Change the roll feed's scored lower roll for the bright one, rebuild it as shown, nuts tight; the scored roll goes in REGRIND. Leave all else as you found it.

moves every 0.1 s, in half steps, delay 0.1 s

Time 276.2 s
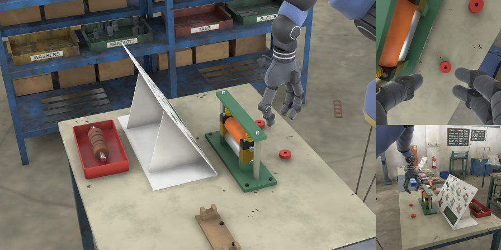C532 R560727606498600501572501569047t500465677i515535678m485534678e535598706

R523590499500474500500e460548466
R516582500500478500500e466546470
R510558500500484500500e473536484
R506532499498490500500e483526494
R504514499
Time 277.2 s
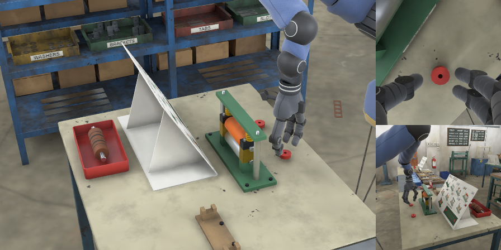C532 R563745607499600500560500580047t500465677i515535678m485534678e527609696

R502522498
R502526498i500499500
R504524499
R504514499
R504504501
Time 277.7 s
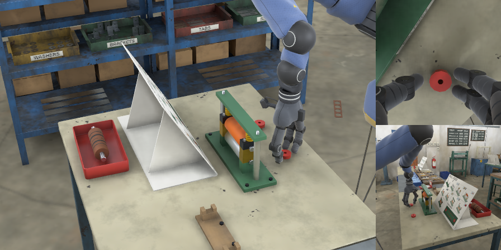C532 R563751606499600501560500580045t500465677i515533678m485533678e524613694

R502500500
hold
R502498498
Rt500504500i500495500m500496500
Rt500512500i500488500m500488500
Rt500512500i500488500
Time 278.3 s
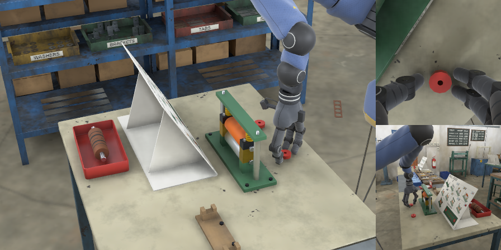C532 R563751607499600500560500580031t500473677i515526678m485527678e524613694

Rt500512500i500488500m500488500
Rt500503499i500498499m500499499
Rt500509496i500493497m500494497
Rt500516493i500489495m500489496
Rt500517493i500487495m500488496
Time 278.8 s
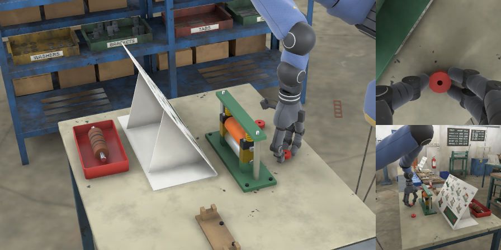C532 R563751607499600501560500580025t500476676i515523678m485524678e524613694

R502494498t500518493i500486495m500486495
R502484498500498500500t500517494
R502472500500494500500e511484517
R502460498500482500500m500486496e516474520
R501454496500470500500e518474520
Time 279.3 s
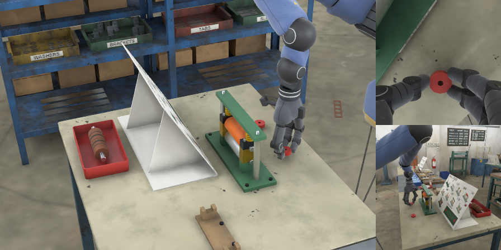C532 R563745606499600500552500586025t500476676i515523678m485524678e526609696

R499452496500464500500
R497452493502464500500
R495452493502464500500
R496452491500464500500
R496452491500464500500e519474517
